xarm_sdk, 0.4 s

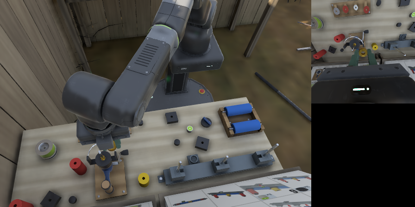R 630 -400 215, -1 0 -100, -4 100 0, 26. Camera 868 -321 750, -55 9 -83, 14 99 1
arm.set_servo_cartesian([629.9, -400.3, 214.9, 179.8, -0.4, -177.6])
arm.set_gripper_position(199)

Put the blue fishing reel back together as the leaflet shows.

arm.set_servo_cartesian([630.7, -437.8, 206.9, 180.2, -0.3, -177.6])
arm.set_gripper_position(116)
